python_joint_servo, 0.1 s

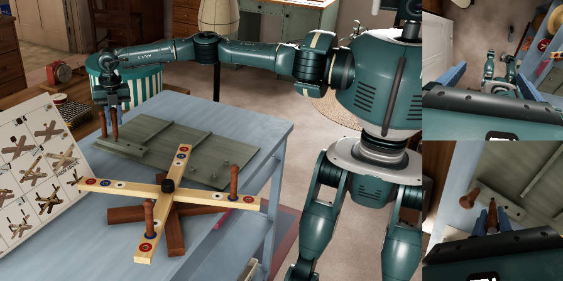R joints 99 93 -110 37 -81 83 -98, 206 -797 954, 1 0 -100, -67 74 0, 23. L joints 152 41 -110 109 140 -98 64, 315 157 1264, 0 0 -100, 0 -100 0, 110. Torso joints 428. Base. Camera 1187 18 1604, -78 -37 -50, -44 90 2
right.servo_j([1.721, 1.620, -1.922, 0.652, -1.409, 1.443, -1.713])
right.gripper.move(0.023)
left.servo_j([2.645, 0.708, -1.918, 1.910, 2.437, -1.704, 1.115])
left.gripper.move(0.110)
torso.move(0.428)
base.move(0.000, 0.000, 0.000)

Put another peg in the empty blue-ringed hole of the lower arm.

right.servo_j([1.768, 1.622, -1.801, 0.748, -1.549, 1.541, -1.611])
right.gripper.move(0.000)
